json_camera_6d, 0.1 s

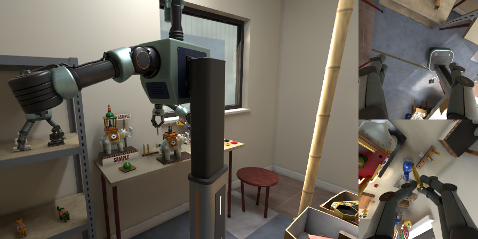R -165 45 1507, -9 90 43, -96 -19 20, 1, tips 0 -10 146, 12 12 148, -12 5 145. L -554 87 804, 2 98 18, 59 -16 79, 126, tips 0 75 145, 12 -74 147, -12 -74 147. Base. Camera 550, -2 -98 -17
{"right": {"position": [-0.165, 0.045, 1.507], "rotation": [-0.262, 0.394, -0.881, -0.961, -0.188, 0.202], "gripper": 0.001, "thumb": [0.000, -0.010, 0.146], "index": [0.012, 0.012, 0.148], "middle": [-0.012, 0.005, 0.145]}, "left": {"position": [-0.554, 0.087, 0.804], "rotation": [-0.806, -0.092, 0.585, 0.591, -0.158, 0.791], "gripper": 0.126, "thumb": [0.000, 0.075, 0.145], "index": [0.012, -0.074, 0.147], "middle": [-0.012, -0.074, 0.147]}, "base": [0.000, 0.000, 0.000]}

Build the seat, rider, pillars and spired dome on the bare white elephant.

{"right": {"position": [-0.140, 0.011, 1.473], "rotation": [0.034, 0.399, -0.916, -0.984, -0.145, -0.099], "gripper": 0.000, "thumb": [0.000, -0.004, 0.143], "index": [0.012, 0.005, 0.146], "middle": [-0.012, 0.006, 0.146]}, "left": {"position": [-0.553, 0.087, 0.804], "rotation": [-0.806, -0.092, 0.584, 0.591, -0.158, 0.791], "gripper": 0.126, "thumb": [0.000, 0.075, 0.145], "index": [0.012, -0.074, 0.147], "middle": [-0.012, -0.074, 0.147]}, "base": [0.000, 0.000, 0.000]}
